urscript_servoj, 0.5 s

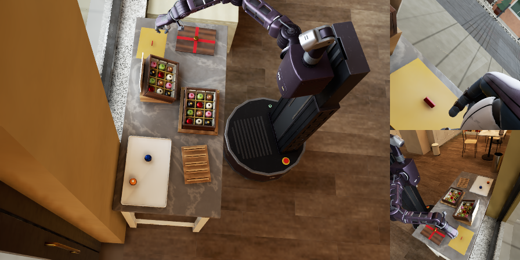R joints 85 64 -92 75 72 -51 31, 585 -420 909, -2 1 -100, 97 -23 -2, 9, tips 13 24 105, 13 54 105, 5 37 62, -8 34 55, -18 33 50. Torso joints 626. Base. Camera 793 705 2683, -14 -31 -94, -98 20 8
servoj([1.4773, 1.1209, -1.6020, 1.3008, 1.2564, -0.8814, 0.5367])
rq_move(228)
set_thumb([0.013, 0.024, 0.105])
set_index([0.013, 0.054, 0.105])
set_middle([0.005, 0.037, 0.062])
set_ring([-0.008, 0.034, 0.055])
set_little([-0.018, 0.033, 0.050])
set_torso([0.626])
set_base([0.000, 0.000, 0.0000])

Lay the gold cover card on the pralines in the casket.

servoj([1.3863, 0.8589, -1.5957, 0.9389, 1.1800, -0.8196, 0.6693])
set_thumb([0.013, 0.024, 0.104])
set_middle([0.005, 0.036, 0.062])
set_ring([-0.008, 0.034, 0.056])
set_torso([0.628])
